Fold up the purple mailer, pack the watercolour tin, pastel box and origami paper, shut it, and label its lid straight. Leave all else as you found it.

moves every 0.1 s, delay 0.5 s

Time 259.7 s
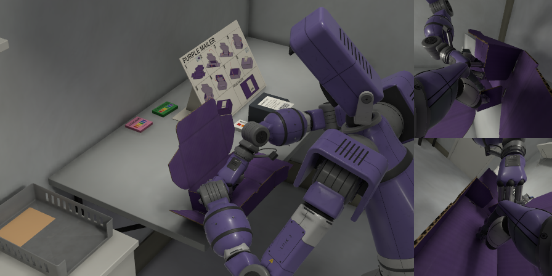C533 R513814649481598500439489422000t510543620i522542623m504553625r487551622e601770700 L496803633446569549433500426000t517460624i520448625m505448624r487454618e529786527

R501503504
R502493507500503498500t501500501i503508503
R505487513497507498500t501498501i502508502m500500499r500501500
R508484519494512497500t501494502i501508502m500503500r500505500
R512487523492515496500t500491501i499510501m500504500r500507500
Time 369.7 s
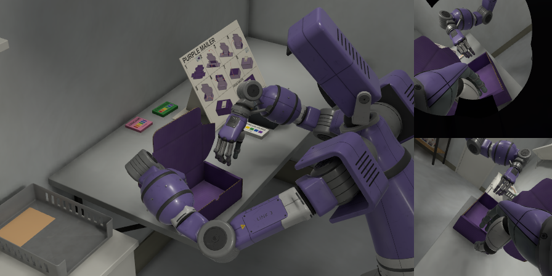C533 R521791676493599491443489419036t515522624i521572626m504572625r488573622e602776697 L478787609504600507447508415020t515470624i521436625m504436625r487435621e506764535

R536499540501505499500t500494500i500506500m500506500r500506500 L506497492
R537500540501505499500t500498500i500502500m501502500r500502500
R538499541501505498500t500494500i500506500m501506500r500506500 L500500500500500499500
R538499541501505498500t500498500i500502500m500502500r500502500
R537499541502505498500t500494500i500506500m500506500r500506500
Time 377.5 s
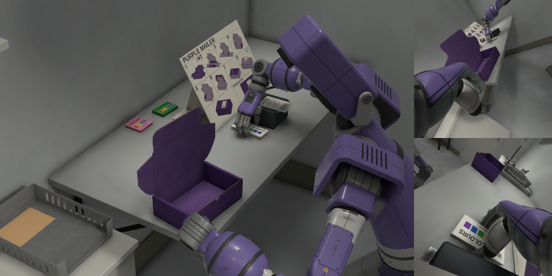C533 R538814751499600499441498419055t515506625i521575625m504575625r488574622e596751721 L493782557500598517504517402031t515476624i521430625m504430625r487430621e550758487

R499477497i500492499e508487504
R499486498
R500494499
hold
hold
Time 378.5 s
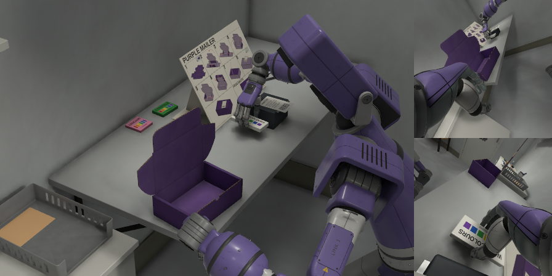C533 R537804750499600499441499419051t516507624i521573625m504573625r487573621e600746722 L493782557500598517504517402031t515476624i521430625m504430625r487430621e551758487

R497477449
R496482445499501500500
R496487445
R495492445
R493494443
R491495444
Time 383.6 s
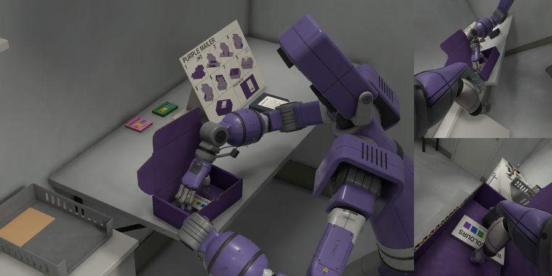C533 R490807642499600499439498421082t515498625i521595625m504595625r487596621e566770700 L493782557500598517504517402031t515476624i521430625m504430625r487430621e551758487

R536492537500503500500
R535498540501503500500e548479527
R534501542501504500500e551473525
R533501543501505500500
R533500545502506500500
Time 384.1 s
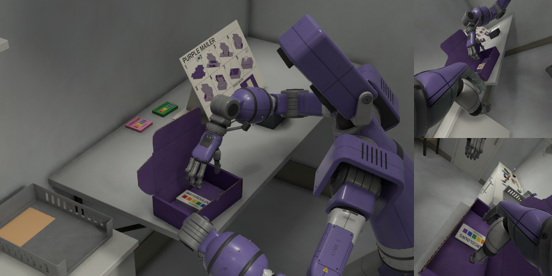C533 R503790652498600499437498422082t515498625i521595625m504595625r487596621e575761711 L493782557500598518504518402031t515476624i521430625m504430625r487430621e551758487

R530499546502508500500
R524498548502509501500
R517497550503510501500
R507497551504513501500
R498498552504516502500
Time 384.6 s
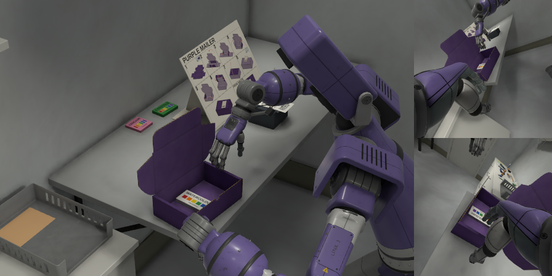C533 R520790672497600501431499427082t515498625i521595625m504595625r487596621e602746722 L493782557500598518504518402031t515476624i521430625m504430625r487430621e550758487

R487500550505517502500
R478501549505517502500
R470501543505517503500
R463501537506518503500
R456502529506519503500
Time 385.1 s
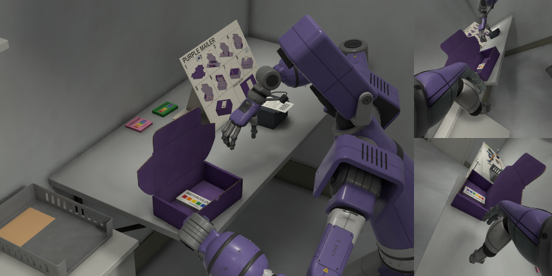C533 R526788701496600509416501446082t515498625i521595625m504595625r487596621e618726723 L493782557500598518504518402031t515476624i521430625m504430625r487430621e550758487

R451503522506519503500e458540496
R447503516506519503500e451537491
R449501510506517503500
R466501504504511502500
R486500500
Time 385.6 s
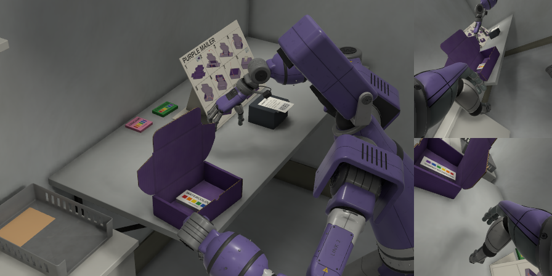C533 R511789720496598518404501472082t515498625i521595625m504595625r487596621e609739724 L493782557500598517504517402031t515476624i521430625m504430625r487430621e550758487

R498499499502501501500
hold
hold
hold
hold
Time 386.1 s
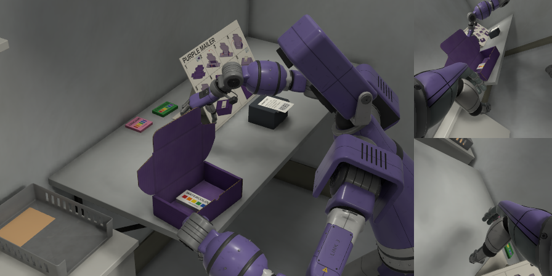C533 R492790726498597525400499495082t515498625i521595625m504595625r487596621e591751720 L493782557500598517504517402031t515476624i521430625m504430625r487430621e550758487

B503500500
B514500500
B528500500
B543501501
R496503501 B554501501
B561501501
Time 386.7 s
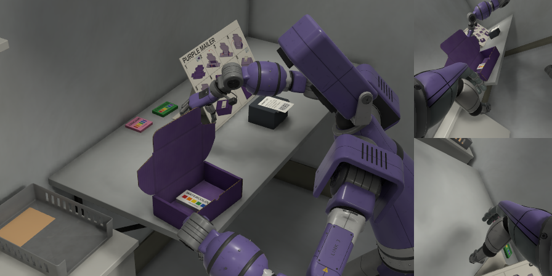C533 R492790726497597526400498496082t515498625i521595625m504595625r487596621e590751720 L493782557500598517504517402031t515476624i521430625m504430625r487430621e550758488

B561501501
B559501501
B551500501
B541500501
B528500500
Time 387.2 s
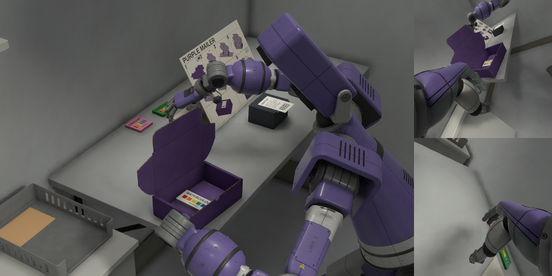C533 R472790730497597526400498495082t515498625i521595625m504595625r487596621e568752724 L474782561500598517504517402031t515476624i521430625m504430625r487430621e529758492

B513500500
hold
hold
hold
hold
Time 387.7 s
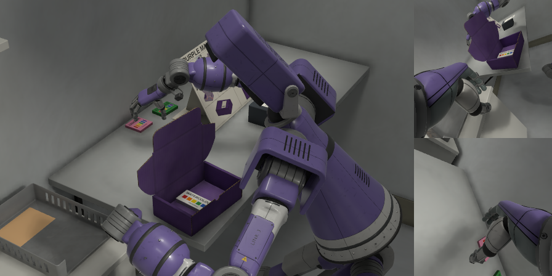C533 R445790735497597526400499495082t515498625i521595625m504595625r487596621e543752729 L447782566500598517505517402031t515476624i521430625m504430625r487430621e504758497

hold
hold
hold
R503505515504506499500
R506509530508511498500t500501500i500499500m500499500r500499500
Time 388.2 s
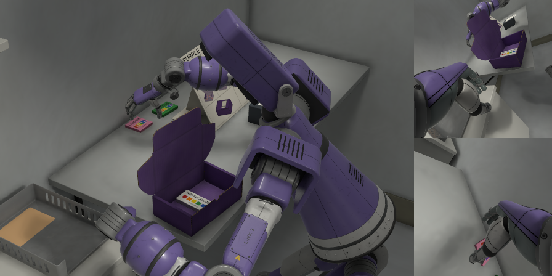C533 R444790735497597526400498495082t515498625i521595625m504595625r487596621e543752730 L446782567500598517505517402031t515476624i521430625m504430625r487430621e504758497

R508512537510513498500t500504500i500497500
R508512539511514498500t500501500i500499500
R508512538511514498500
R508512539511514497500r500499500
R509513541510514497500
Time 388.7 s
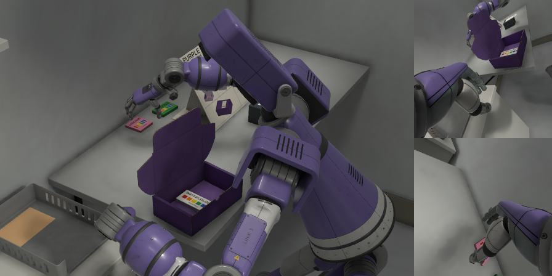C533 R445792741501595531400500503081t515499625i521595625m504595625r487596621e543752729 L446782567500598517505517402031t515476624i521430625m504430625r487430621e504758497

R509513542510514498500t500499500r500499500
R509513541511513498500t500504500i500497500m500499500
R508512539511513498500t500501500i500499500r500499500
R508511537511513498500t500503500i500498500m500499500
R507511535511514498500t500499500i500501500
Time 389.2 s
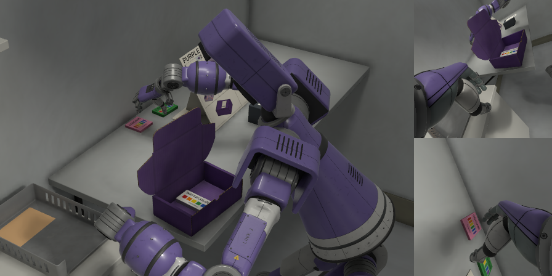C533 R449797760513588545403502525079t515500625i521594625m504594625r487595621e541754728 L446782567500598517505517402031t515476624i521430625m504430625r487430621e504758497

R505511532511514497500
R503509528510513498500
R502505517507508499500
hold
hold
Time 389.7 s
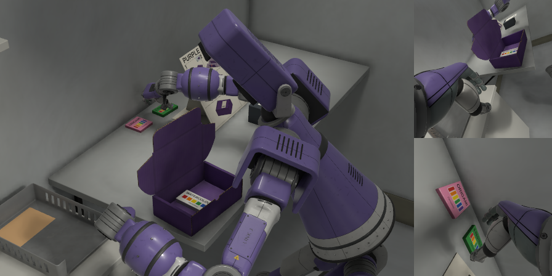C533 R455803782529578555412499548076t515502625i521592625m504593625r487594621e533758724 L446782567500598517505517402031t515476624i521430625m504430625r487430621e504758497

hold
R500509500500501500500
R500517500
R500520500500501500500
R500517500
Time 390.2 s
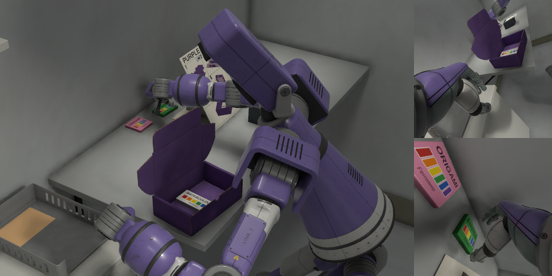C533 R457806791540571558421495561077t515501625i521593625m504593625r487594621e526760721 L446782567500598517505517402031t515476624i521430625m504430625r487430621e504758497

R500510500
hold
hold
Rt500501500i500497500m500497500r500496500
Rt500507500i500492500m500492500r500491500
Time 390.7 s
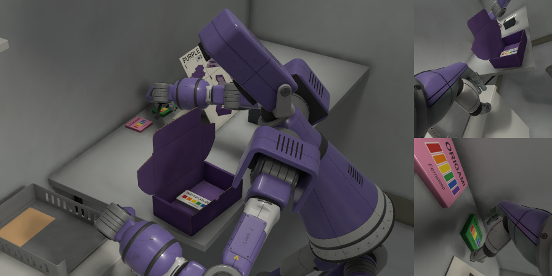C533 R457813791541571558422495562077t515501625i521593625m504593625r487594621e523762718 L446782567500598517505517402031t515476624i521430625m504430625r487430621e504758497

Rt500510500i500488500m500488500r500487500
Rt500510500i500488500m500488500r500487500
Rt500510500i500494500m500490500r500495500
Rt500503500i500499500m500495500r500495500
Rt500501500i500498500m500501500
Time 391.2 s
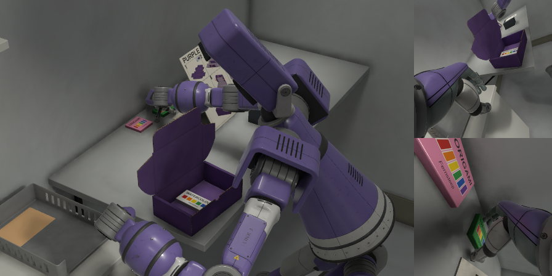C533 R457814791541571558421495562072t515503625i521589625m504590625r487589621e523763718 L446782567500598517505517402031t515476624i521430625m504430625r487430621e504758497

Rt500506499i500494499m500500499
Rt501512499i500491499m500498499
Rt501513499r500499500
R500498499t501515498i500489499m500495499r500497500
R498492497i499488499r500496500
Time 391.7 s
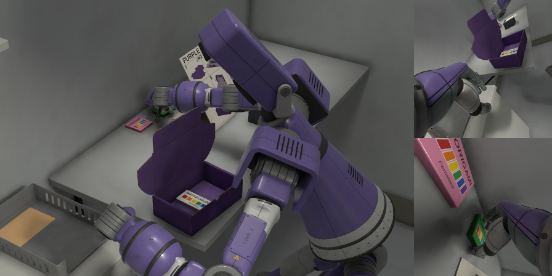C533 R457814791541571558421495562054t515511625i521581626m504577626r487576621e523763718 L446782567500598517505517402031t515476624i521430625m504430625r487430621e504758497

R497485496e502492506
R496481494
R497482494
R498489496
hold
hold
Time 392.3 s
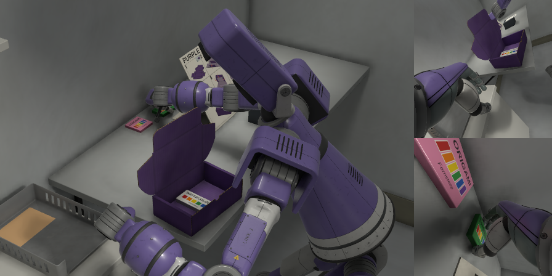C533 R457812790541571558421495562051t515512624i521580625m504577625r487572621e524761719 L446782567500598517505517402031t515476624i521430625m504430625r487430621e504758497

hold
R497495489500493499500
R495491478500486499500
R496489473500482499500
R496489473500482500500
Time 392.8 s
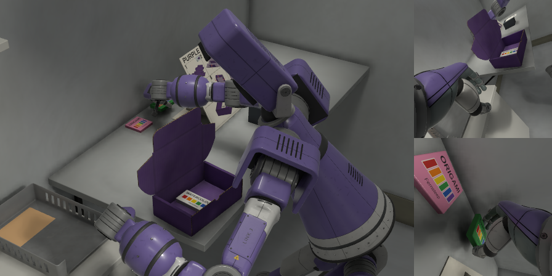C533 R455806789541571558421495562051t515512624i521580625m504577625r487572621e525759720 L446782567500598517505517402031t515476624i521430625m504430625r487430621e504758497

R495489473500482500500
R495489473499482499500
R495489472499481499500
R496489473499482499500
R495489473500482499500
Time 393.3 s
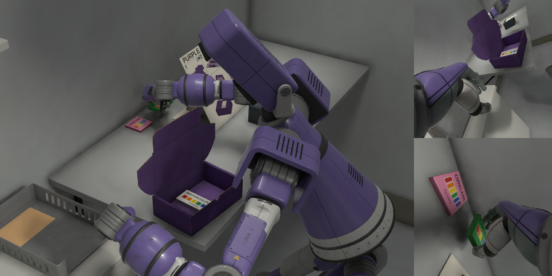C533 R453801777525570567408495539051t515512624i521580625m504577625r487572621e536758725 L446782567500598517505517402031t515476624i521430625m504430625r487430621e504758497

R495489474500482499500
R496489473499482499500
R496489474499482500500
R495489474499482500500
R495488474500481499500
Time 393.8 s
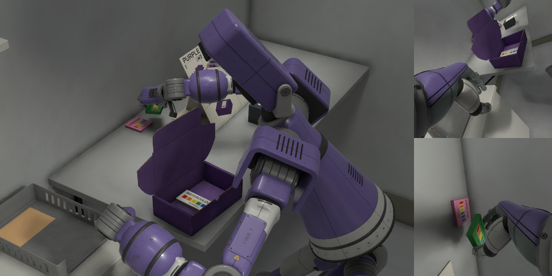C533 R449796763503570572400497507051t515512624i521580625m504577625r487572621e545754729 L446782567500598517505517402031t515476624i521430625m504430625r487430621e504758497

R495488474500482499500
R495489476499483500500
R497493485499489500500
hold
hold
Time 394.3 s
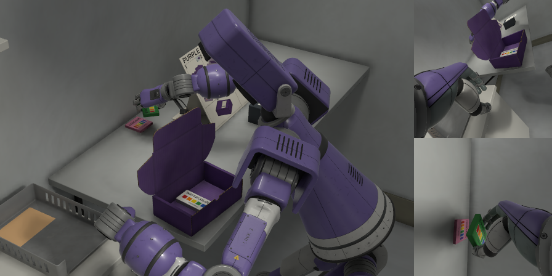C533 R446790751483570569403498477051t515512624i521580625m504577625r487571621e551748732 L446782567500598517505517402031t515476624i521430625m504430625r487430621e504758497

hold
hold
B499500500
Rt500515499i500489499 B493500500
B481501500
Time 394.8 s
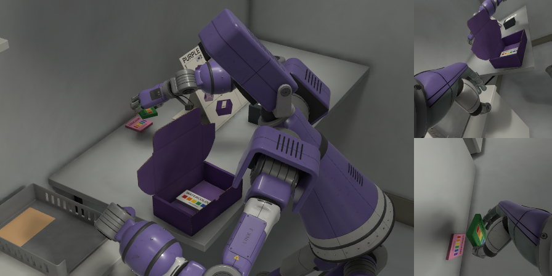C533 R444787744472571565408498462051t515512624i521580625m504577625r487571621e553746732 L446782567500598517505517402031t515476624i521430625m504430625r487430621e504758497

B467502500
B455502499
B446502499
B439503499
B436503500
B436503500
B438503500
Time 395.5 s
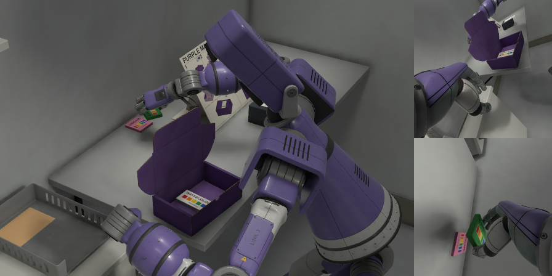C533 R453788742472571565408498462051t515512625i521580626m504577625r487571621e565746729 L455782564500598517505517402031t515476624i521430625m504430625r487430621e515758494

B443503499
B453502499
B464501500
B478501500
hold
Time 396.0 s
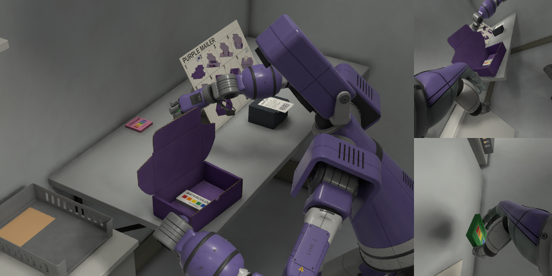C533 R485787733472571565408498462051t515512625i521580626m504577625r487571621e597746721 L486782556500598517504517402031t515476624i521430625m504430625r487430621e547758486

hold
hold
hold
hold
hold
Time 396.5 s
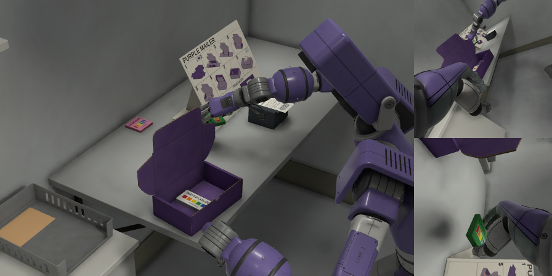C533 R505787728472571565407498462051t515512625i521580626m504577625r487571621e613746716 L506782551499598518504518402031t515476624i521430625m504430625r487430621e563758481

hold
hold
R518500488500493500500
R536500475499486501500
R542500465499483501500
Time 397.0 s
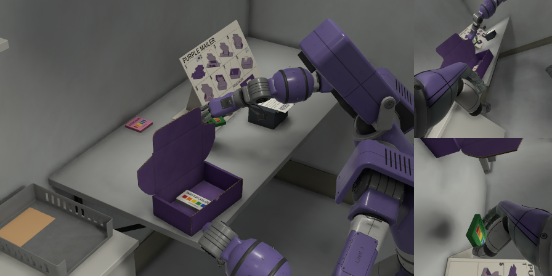C533 R504787728472571565407498462051t515512625i521580626m504577625r487571621e613746716 L505782551500598517504517402031t515476624i521430625m504430625r487430621e563758481

R537500461499484501500t502515498m501495499
R530501457499486500500
R524501454499488500500
R516501451499489500500
R510500449499490500500
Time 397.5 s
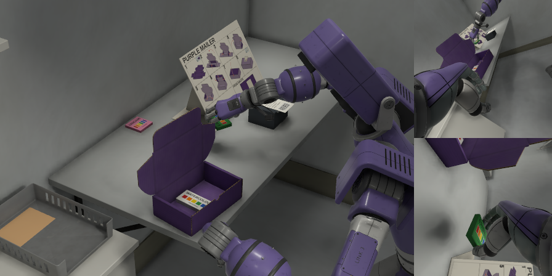C533 R515787720462571560414497449051t515512625i521580626m504577625r487571621e624736718 L505782551500598517504517402031t515476624i521430625m504430625r487430621e563758481

R501501449499492500500
R492501450499493500500
R484500451499495500500
R477499453500496501500e461546495
R471499456e453546490
